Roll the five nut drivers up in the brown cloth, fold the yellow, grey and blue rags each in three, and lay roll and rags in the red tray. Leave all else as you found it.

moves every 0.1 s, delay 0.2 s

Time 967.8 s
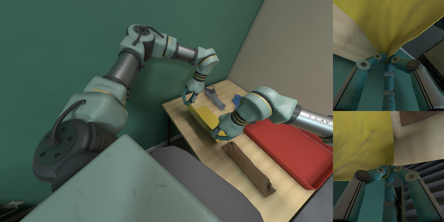C551 R555616309486598511466505406000t500492648i505505648m494505648e615554255 L529616360476596489519493402000t500506648i508494649m493497648e476538357

R480516488499501502500 L481516488498501506500
R481514488499501502500 L481515489498501506500
R484512490499500502500 L484512490498500505500
R486510491 L487509491498500504500
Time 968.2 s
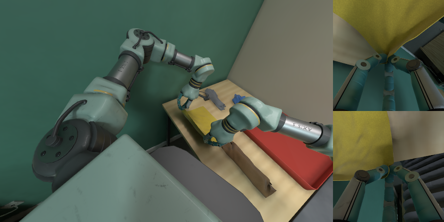C551 R548622305483598509465503406000t500492648i505505648m494505648e614560257 L521623357468594487518492402000t500506648i508494649m493497648e475541358

R490507493 L490507493499500503500
R493505495500500501500 L493504495499501503500
L496502497
R499500498
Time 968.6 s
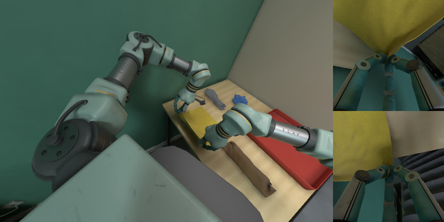C551 R543626303482598509465502406000t500492648i505505648m494505648e612564258 L517626354464592485518491402000t500506648i508494649m493497648e474543358

hold
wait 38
L500498498
R499497498499500501500 L499496498
R498494497 L497493497500500501500
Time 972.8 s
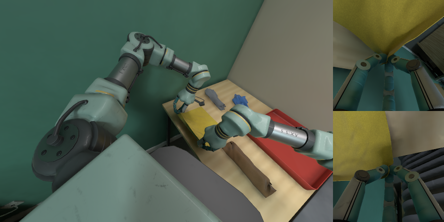C551 R543627302481598508465501406000t500492648i505505648m494505648e612565258 L516627354462591485517491402000t500506648i508494649m493497648e474543358

R496491497499500502500 L496490497
R495488496499500503500 L495489496499499502500
R495487496498500504500 L495488496499499503500
R495487496498500504500 L495487496498499503500
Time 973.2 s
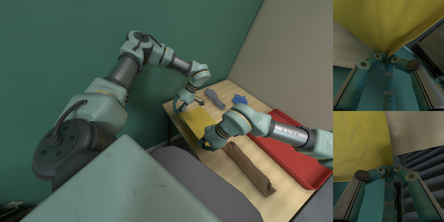C551 R542625302480598507465500406000t500492648i505505648m494505648e612564258 L515625353462591485517491402000t500506648i508494649m493497648e473542358

R495489496498500504500 L495488496499500503500
R495491496497500504500 L494490496498500503500
R497497497497499504500 L496497497
R499503498498499503500 L499503498
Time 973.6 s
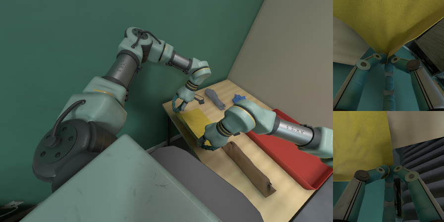C551 R540621301475597505465496406000t500492648i505505648m494505648e612563258 L514621353459590482519489402000t500506648i508494649m493497648e473540358

R501508499499500502500 L501508499
R502509500499500502500 L502509500
R503509500499500502500 L503508500
R505508501499500502500 L504508501
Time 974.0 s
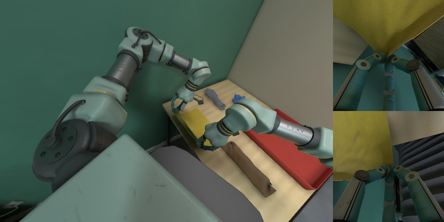C551 R539622301471596502466492406000t500492648i505505648m495505648e612565258 L513622352457588481519488402000t500506648i508494649m493497648e474540358

R508507502499500502500 L508506502
R511506504499500502500 L510505504501500499500
R513505505499500502500 L513504505
R513504505499500502500 L513504505501500499500
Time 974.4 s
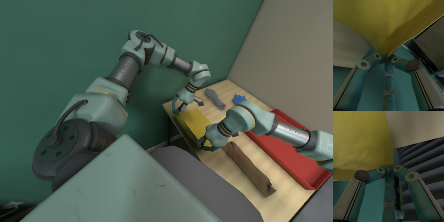C551 R541625302469595501466490407000t500492648i505505648m495505648e613568256 L514625353457588481519488402000t500506648i508494649m493497648e475542358

R513504506499500502500 L513504505
R513505505498499502500 L512504505501501498500
R512506505 L511505505500501498500
R511507505499500501500 L511507505500501498500
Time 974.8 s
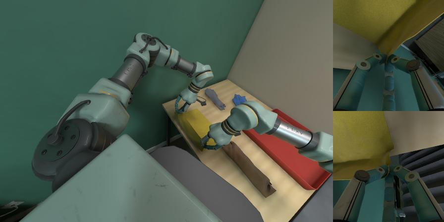C551 R545627304466594499466487407000t500492648i505505648m495505648e614569254 L519627355458589482519489402000t500506648i508494649m493497648e480544357

R511508505499500501500 L511508505500501498500
R511509504499500502500 L511509505500501498500
R511509504498500502500 L510508504500501498500
R510509504 L509509503500501498500
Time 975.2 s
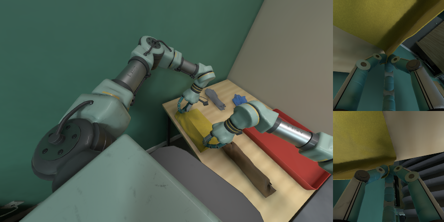C551 R549630306465594497467485407000t500492648i505505648m495505648e614570253 L523630358460590482518488402000t500506648i508494649m493497648e483546357

R509509503 L508509503500501498500
R507510502499499500500 L507509503500501498500
R506510502 L505510502
R505510502499500501500 L505510501500500499500
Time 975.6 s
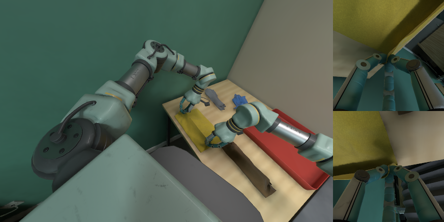C551 R553634308463593495468482407000t500492648i505505648m495505648e614572253 L527634359462591482516488402000t500506648i508494649m493497648e486549356

R504510501 L504510501500500499500
R504510501 L504509501500500498500
R504508501 L503508501
R503506501500499500500 L503505501
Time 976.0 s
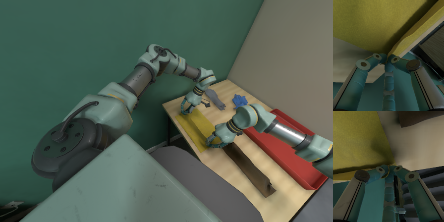C551 R555638309462592494468481407000t500492648i505505648m495505648e614574253 L529638360463591482515487402000t500506648i508494649m493497648e489553355

L502502500
hold
hold
hold
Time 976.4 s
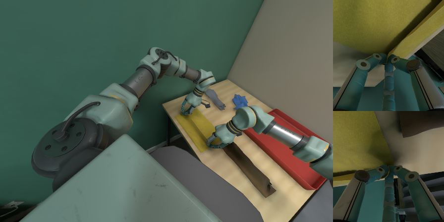C551 R556641310462592493469480407000t500492648i505505648m495505648e613575253 L530641361464592482515487402000t500506648i508494649m493497648e490555355

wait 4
R501499500 L499500499
R503500501 L500500500
R504501501 L500501500
R505502501 L501501500
hold
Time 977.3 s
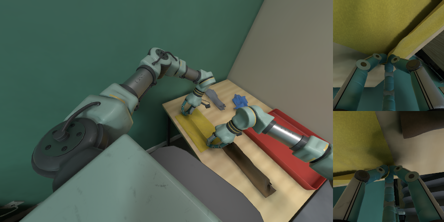C551 R557641310462592494469481407000t500492648i505505648m495505648e613575253 L530641361464592482515487402000t500506648i508494649m493497648e490555355

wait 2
Rt500513493m514490490
Rt500507495i491493492m508493493 Lt500494495i489508492m509504493
Rt500496498i503500497m497500497 Lt500505498i501501496m498498497
Rt500489499i512505499m489505499 Lt500513499i509496498m490493499
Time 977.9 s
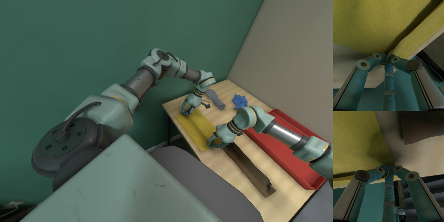C551 R558642310462592493469481407000t500491648i505505648m494505648e613575253 L530642362464592482515487402000t500506648i508494649m493497648e490556355

Rt500488500i513506500m487506500 Lt500514500i510495499m489492500
Ri511506500
Rt500497500i505503500m495503501
Lt500501500i501499500
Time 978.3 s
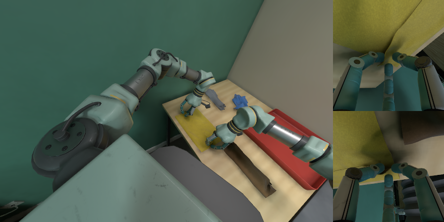C551 R558642310462592493469481407020t500481647i515509647m485509646e613575253 L530642362464592482515487402020t500519646i515491646m485492646e490556354

hold
Lt500499500
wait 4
R502495499500501500500t500493500i506504500m494503500 L501494500500499500500t500508500i507497500m494496500
R504491500500502499500 L503490502500498499500
R507486500500503499500 L505487503501498499500i506497500
R507485501499503498500 L506486503502497499500
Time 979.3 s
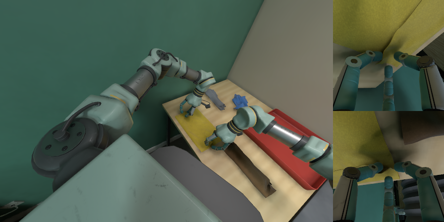C551 R558642310462592493468480407028t500478647i519511646m481511647e613575253 L530642362464592482515487402028t500522646i519489647m481489646e490555354

R508486501499505498500 L507486503503493499500
R507488502498508497500 L507487503504488499500
R507491502498511496500 L506491503506484499500
R505494502497513496500 L505494502507481500500
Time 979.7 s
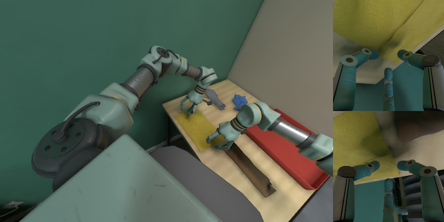C551 R561637311464593494464480409039t500472647i524514646m476514647e614572253 L533637363466592482519488403040t500528646i524486647m476486646e491553354

R505495502497514496500 L505495501507479500500
R505495502497515496500 L505495501507478500500
R505495502498515496500 L505496501507478500500
R505496501498514496500 L505496501507478500500
